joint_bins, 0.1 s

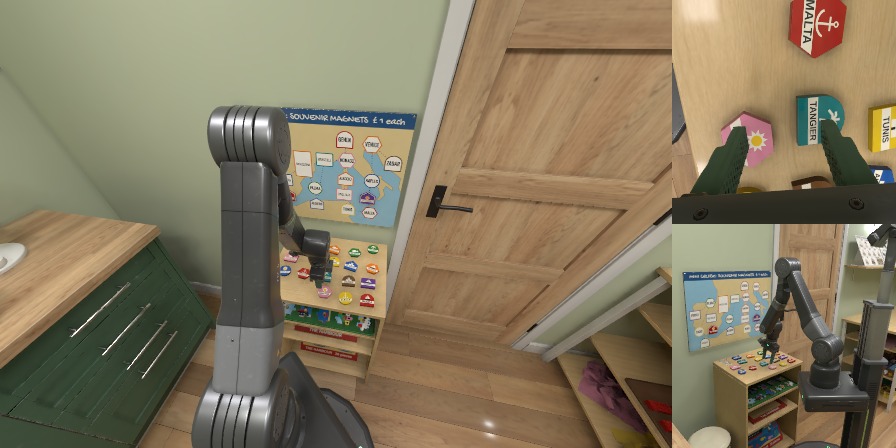R joints 44 44 107 5 19 -91, 326 -343 55, 15 -11 -98, 65 -74 18, 57. Torso joints 451. Base. Head -40 40. Camera -104 -57 742, 59 -49 -64, -64 -77 0

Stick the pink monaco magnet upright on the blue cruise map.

129 130 127 124 136 131 131 128 128 128 128 128 128
